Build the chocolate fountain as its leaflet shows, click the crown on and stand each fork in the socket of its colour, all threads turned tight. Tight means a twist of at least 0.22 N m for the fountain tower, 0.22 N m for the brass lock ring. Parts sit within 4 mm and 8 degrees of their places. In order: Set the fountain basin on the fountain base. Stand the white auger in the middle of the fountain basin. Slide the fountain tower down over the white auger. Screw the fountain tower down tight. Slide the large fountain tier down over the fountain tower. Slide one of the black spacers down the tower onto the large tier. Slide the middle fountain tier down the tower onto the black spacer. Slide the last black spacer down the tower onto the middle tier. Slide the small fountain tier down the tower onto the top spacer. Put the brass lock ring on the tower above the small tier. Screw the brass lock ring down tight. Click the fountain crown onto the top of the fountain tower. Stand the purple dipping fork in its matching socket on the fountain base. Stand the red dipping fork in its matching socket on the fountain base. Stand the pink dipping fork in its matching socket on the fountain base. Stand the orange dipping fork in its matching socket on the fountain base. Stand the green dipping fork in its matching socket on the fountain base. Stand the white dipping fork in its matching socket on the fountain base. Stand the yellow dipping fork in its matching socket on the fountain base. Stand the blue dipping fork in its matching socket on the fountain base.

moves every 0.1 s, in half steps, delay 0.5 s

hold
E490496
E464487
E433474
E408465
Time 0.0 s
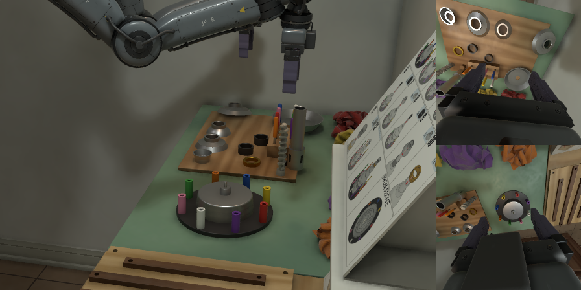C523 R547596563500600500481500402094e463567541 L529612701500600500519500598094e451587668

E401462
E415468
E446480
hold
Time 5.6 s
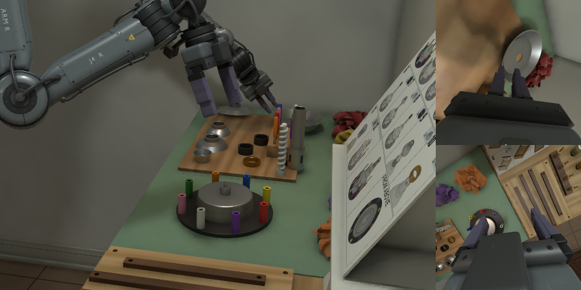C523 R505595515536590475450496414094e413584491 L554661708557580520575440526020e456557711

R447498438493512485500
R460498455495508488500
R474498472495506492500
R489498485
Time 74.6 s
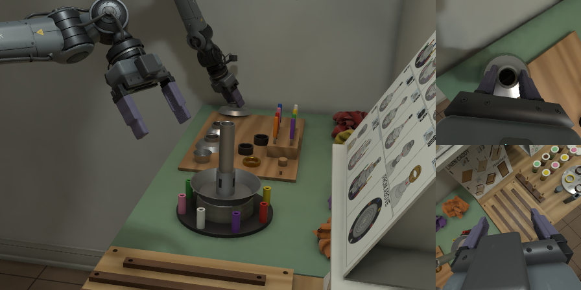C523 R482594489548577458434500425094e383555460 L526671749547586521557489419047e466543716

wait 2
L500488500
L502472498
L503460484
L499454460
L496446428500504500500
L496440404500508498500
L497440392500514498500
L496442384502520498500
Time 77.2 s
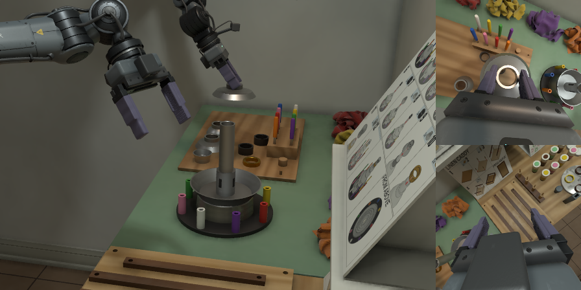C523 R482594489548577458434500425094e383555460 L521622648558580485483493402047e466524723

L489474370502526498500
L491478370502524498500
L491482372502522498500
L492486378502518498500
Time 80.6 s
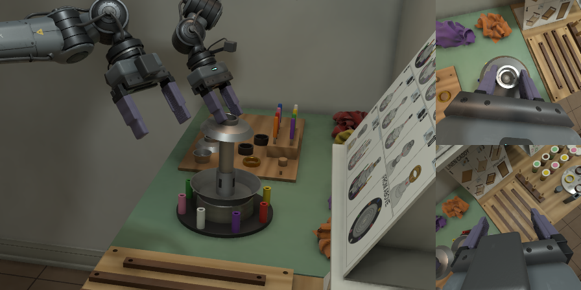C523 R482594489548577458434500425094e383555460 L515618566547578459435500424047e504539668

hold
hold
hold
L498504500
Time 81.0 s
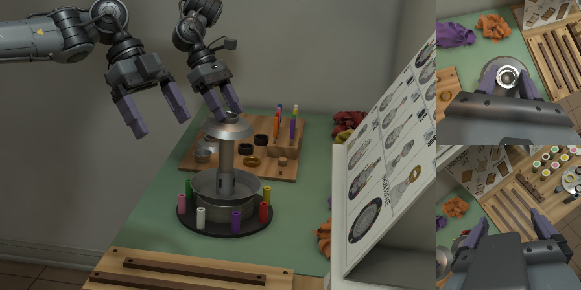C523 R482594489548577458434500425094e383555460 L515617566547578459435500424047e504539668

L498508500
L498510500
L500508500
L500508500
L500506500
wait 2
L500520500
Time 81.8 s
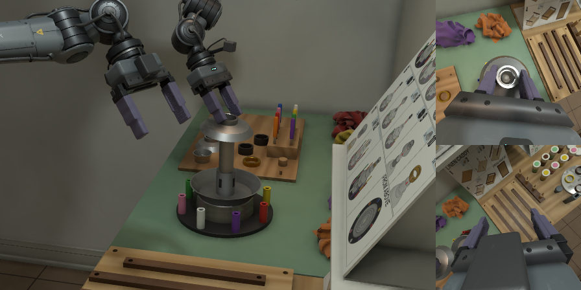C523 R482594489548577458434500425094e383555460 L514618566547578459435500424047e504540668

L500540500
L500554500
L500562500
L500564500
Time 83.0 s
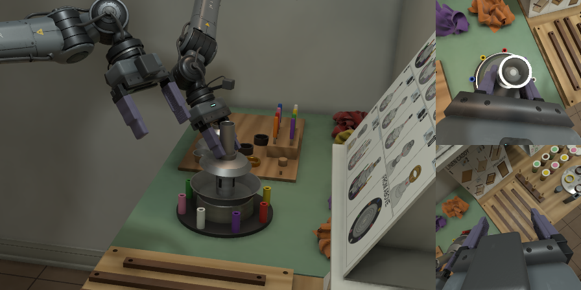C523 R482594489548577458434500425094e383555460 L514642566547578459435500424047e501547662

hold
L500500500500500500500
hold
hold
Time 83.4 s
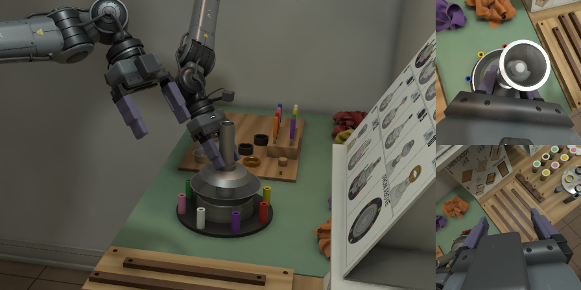C523 R482594489548577458434500425094e383555460 L514647566547578459435499424047e500550660

hold
L500500500500500500517
hold
hold
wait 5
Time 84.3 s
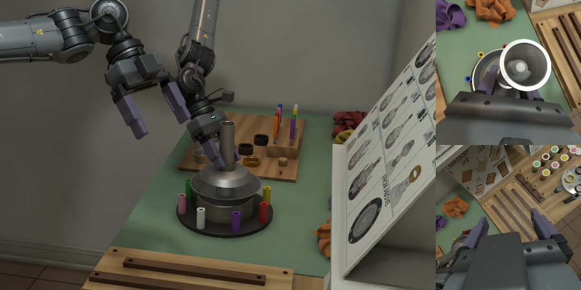C523 R482594489548577458434500425094e383555460 L514647566548578459435499424050e500550660

L500486500
L498474502
L489476513
L476484526502498500500
L458492550502494500500
L446498569500492500500
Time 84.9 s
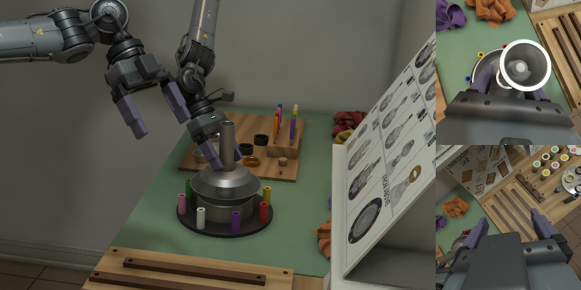C523 R482594489548577458434500425094e383555460 L514647566548578459435499424064e500550660

L437504590500490500500e483500560
L440508601500488500500e462518577
L445514611500486500500e443530589
L456518616500486498500e426532595
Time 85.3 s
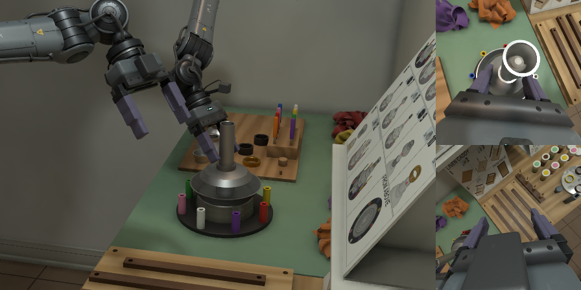C523 R482594489548577458434500425094e383555461 L510642571548578460436500423064e500547666

L472520619500484498500e412526600
L486522622500482498500e404512603
L505524624500484498500e412494594
L521526623500484498500
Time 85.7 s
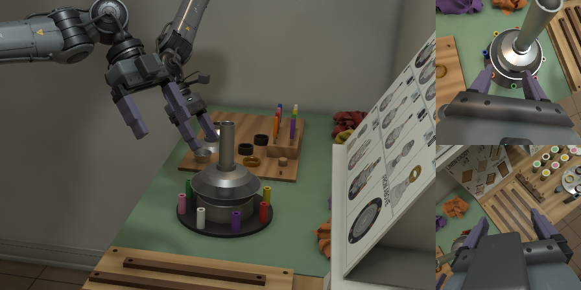C523 R482594489548577458434500425094e383556461 L499643588551578463441500419064e496548678

L538526617500482498500
L553526608500482500500
L567526601500484500500
L576524596500486500500
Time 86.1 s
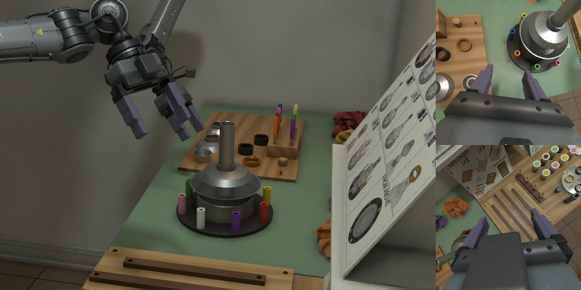C523 R482594489548577458434500424094e383555461 L491648618555578471453500412064e473552705

L586522585500486500500
L593522576500486500500
L600520570500488500500e521492490
L602520562500488500500
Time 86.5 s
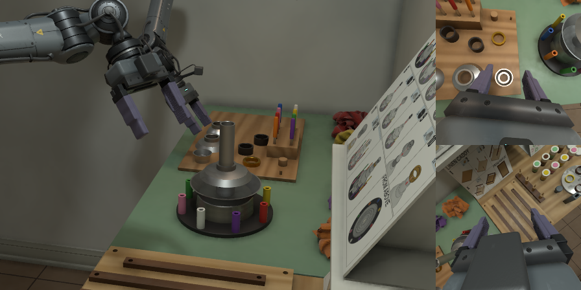C523 R482594489548577458434500425094e383555461 L499653641559578477464500407064e468546713

L597516550500492500500
L583514537500496502500
L562508525502496500500
L541504513
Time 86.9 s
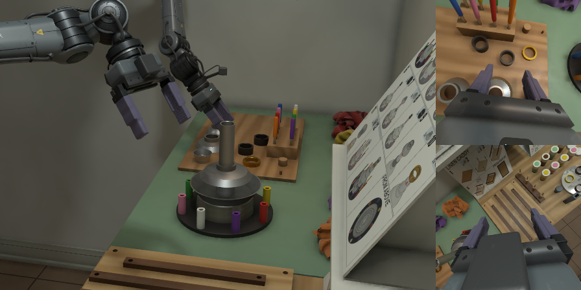C523 R482594489548577458434500425094e383555461 L518658660561577484474500403064e468541716

L519502506500500500500
hold
hold
hold
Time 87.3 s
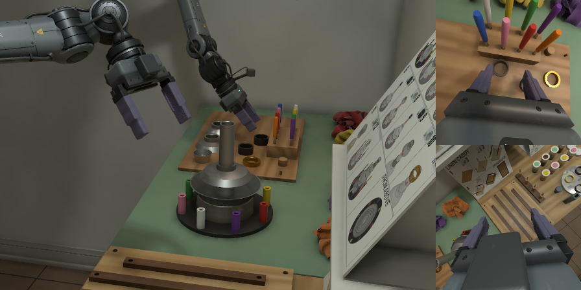C523 R482594489548577458434500425094e383555460 L541662673562578488481500402064e474542711

L500516502502500504500
L503532506503500506500
L502538502502500504500
L500540500
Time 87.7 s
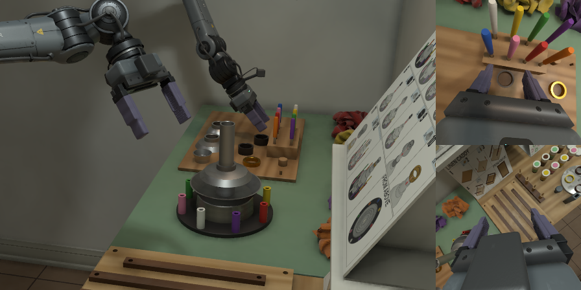C523 R482594489548577458434500425094e383555460 L545663674562577488481500402064e475543710

L498534500500500502500
L500524500
L500512502
L500504500
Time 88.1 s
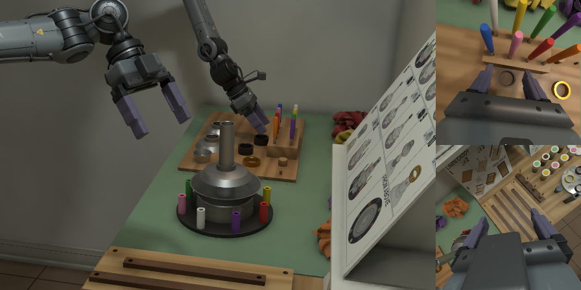C523 R482594489548577458434500425094e383555460 L546667675560579489481501402064e476546707

L500500500
L500500500500500500460
L500500500500500500460
L500500500500500500460
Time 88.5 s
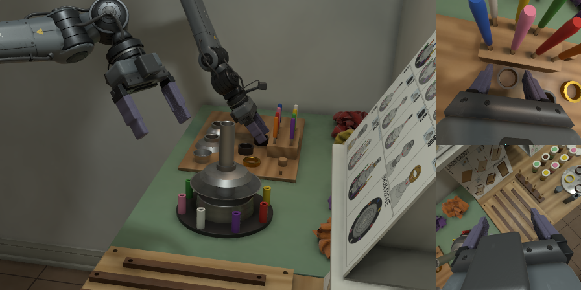C523 R482594489548577458434500425094e383555460 L545674675559580489481501402064e477551703

hold
L500500500500500500460
L500500500500500500490
L500500500500500500490
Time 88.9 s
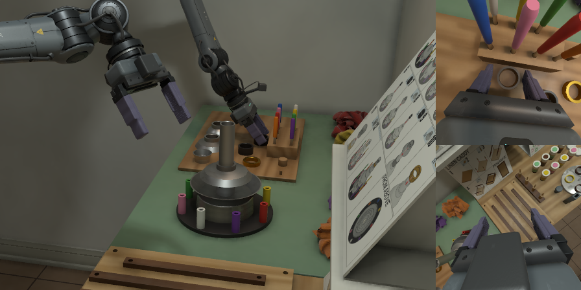C523 R482594489548577458434500425094e383555460 L545674675559580489481501402064e477551703

L500500500500500500490
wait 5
L500484498
L497470494
L490462481
L476458458500502500500e500468520
L464448435500504500500e500466522
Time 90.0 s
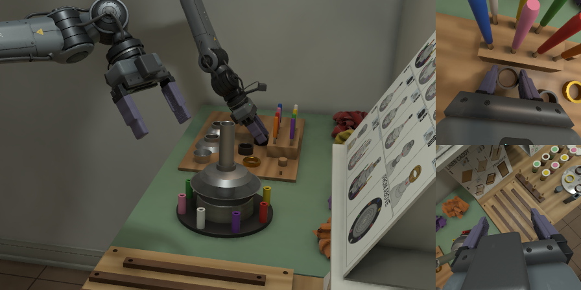C523 R482594489548577458434500425094e383555460 L545674675559580489481501402045e477551703

L455440418500506500500e496472520
L448436406500508498500e497478514
L447436400498508498500
L449440398498508500500
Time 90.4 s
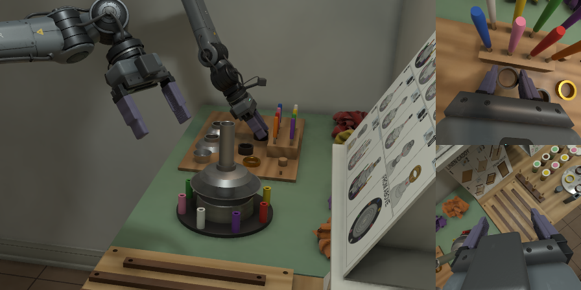C523 R482594489548577458434500425094e383555460 L543667671559580489481501402045e476545708

L453440396500510500500
L455440393500510498500
L455440393498510498500
L459442391498510500500e531510467
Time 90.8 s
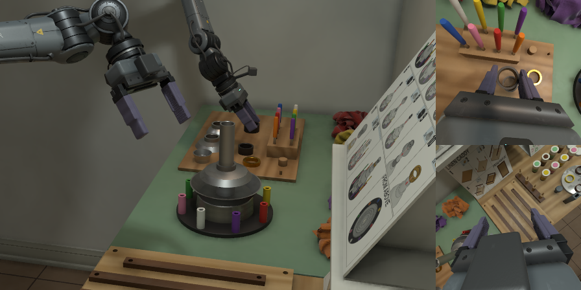C523 R482594489548577458434500425094e383555461 L533654652559579486476501403045e476539711

L461442391500510500500
L464442389500510498500
L468444388500508500500
L474446386500508500500
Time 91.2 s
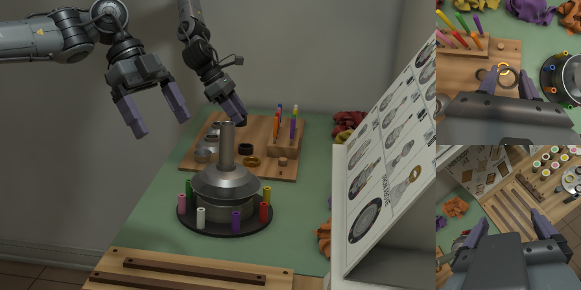C523 R482594489548577458434500425094e383555460 L522640629559579482469501405045e479541708

L482446385500508500500
L492450386498506500500
L503460393500504500500
L517476414
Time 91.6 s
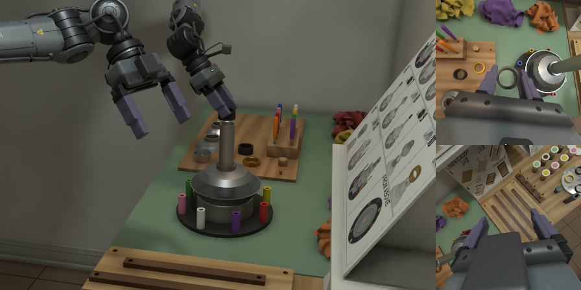C523 R482594489548577458434500425094e383555460 L514627604558578477462501408045e486546697

L521494440
L517506466
L509516487
L504514498
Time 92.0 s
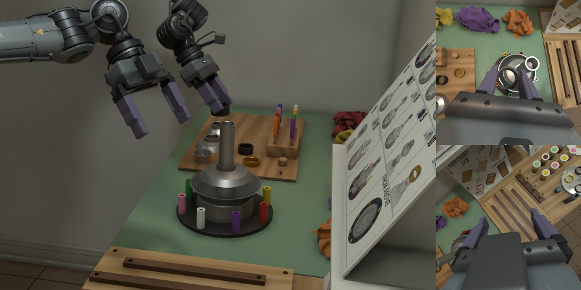C523 R482594489548577458434500425094e383555460 L511615578556578473457500410045e482567676

hold
hold
hold
hold
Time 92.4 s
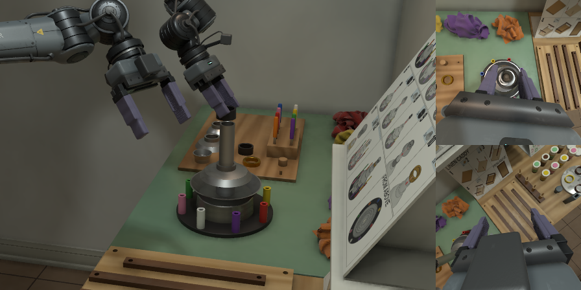C523 R482594489548577458434500425094e383555460 L514615567556578473457501410045e484568667

L500502502
L500504502
L502506500
L502508500
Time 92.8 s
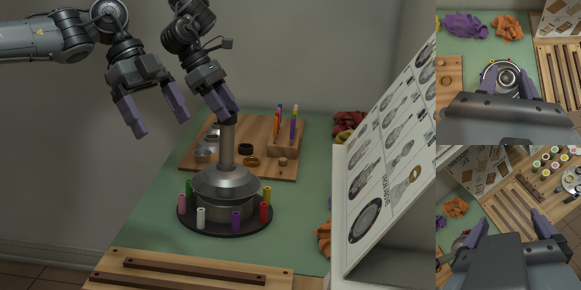C523 R482594489548577458434500425094e383555461 L514616567556578473457500410045e485567667

L500508500
L500510500
L500506500
hold
L500500500
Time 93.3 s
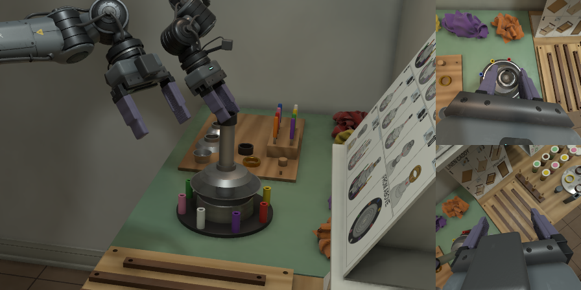C523 R482594489548577458434500425094e383555461 L515617567556578473457500410045e486567668

hold
hold
L500516500
L500532500
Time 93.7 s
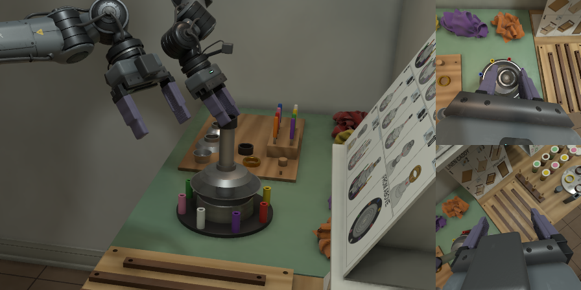C523 R482594489548577458434500425094e383555461 L515619567556578473457500410045e487565668

L500546500
L500554500
L500558500
L498558500e511490487
L498552500e505496486
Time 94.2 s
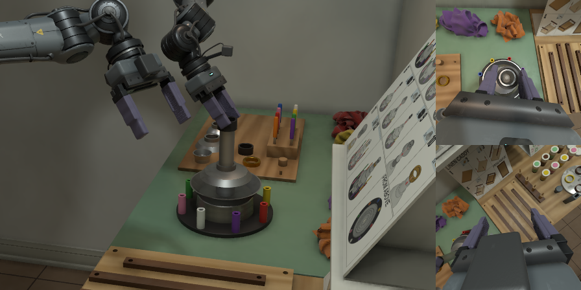C523 R482594489548577458434500425094e383555461 L515622567556578473457500410045e489563668

L500544500e505498486
L500532500e503502490
L500520500e501502494
Le500500498
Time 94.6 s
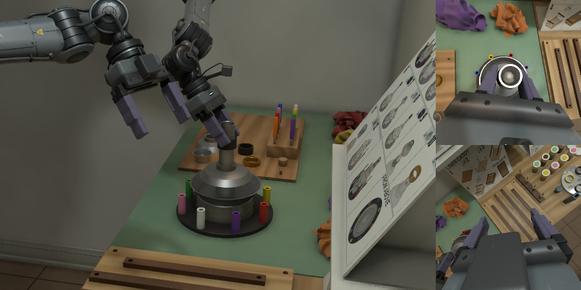C523 R482594489548577458434500425094e383555460 L515633567557578473457501410045e493559665

hold
hold
hold
L498502500500500500518
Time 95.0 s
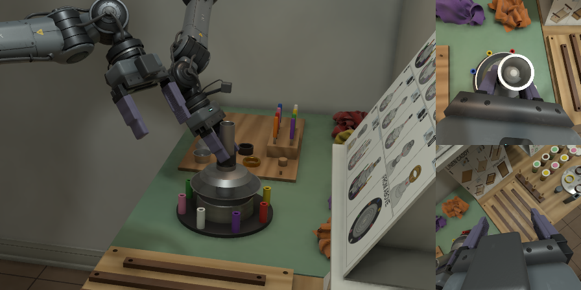C523 R482594489548577458434500425094e383555461 L515643567556578473457500410045e494559661

hold
hold
hold
hold
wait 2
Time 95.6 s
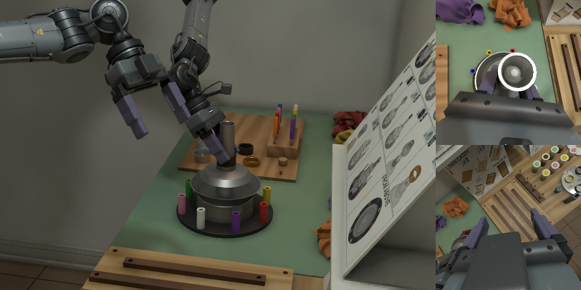C523 R482594489548577458434500425094e383555460 L515643567556578473457500410045e494559661

hold
L500482500
L498464502
L491468507500502500500
L479478516502504502500
L459490536504506506500
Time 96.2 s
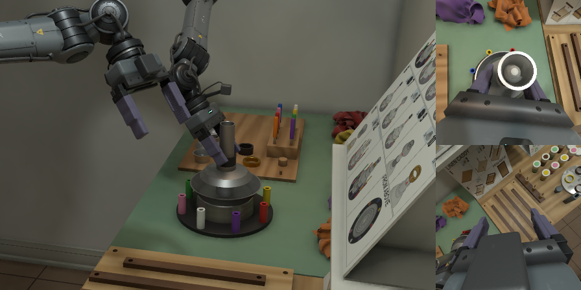C523 R482594489548577458434500425094e383555460 L515643567556578473457500410063e494559661

L439502557507508509500
L426514579511510511500
L424522595513514515500
L431528606516518519500
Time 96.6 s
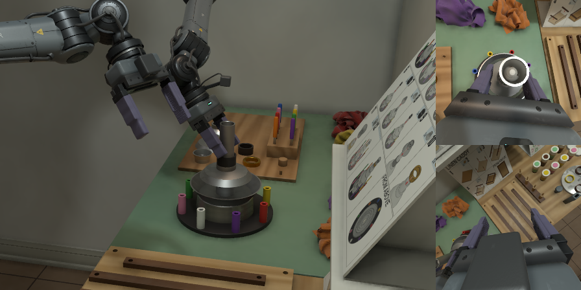C523 R482594489548577458434500425094e383555461 L514638568556578473456500410063e494558664

L442532615518520521500
L456536618518520521500
L470538623518520521503
L487538626518520521500
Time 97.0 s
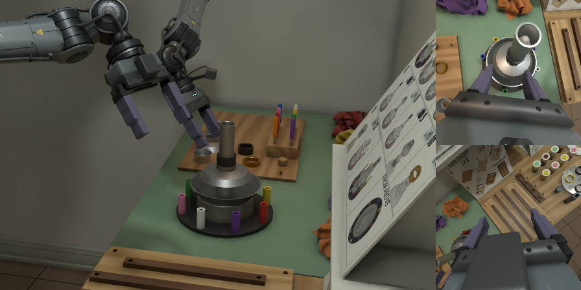C523 R482594489548577458434500425094e383555461 L499638582548584474449503414063e490557679

L499538625520520522500
L513538623518520523500
L527538622516520519500
L540536619515518517500
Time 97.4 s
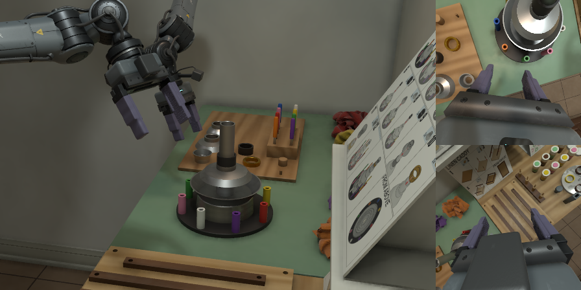C523 R482594489548577458434500424094e383555461 L487645608531593480436505423063e484549697

L550532612515514517500
L555526598511510513500
L553522582507508507500
L541518559504504504500
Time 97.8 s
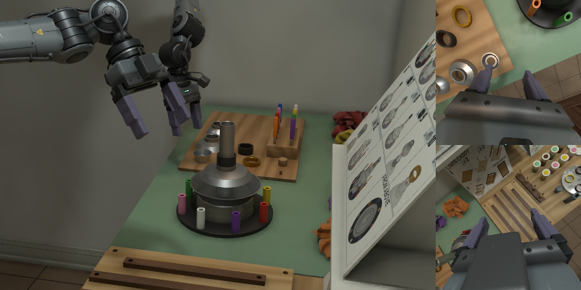C523 R482594489549577458434500424094e383555461 L488654636513599490424503435066e479540708

L529510536
L515504515
hold
hold
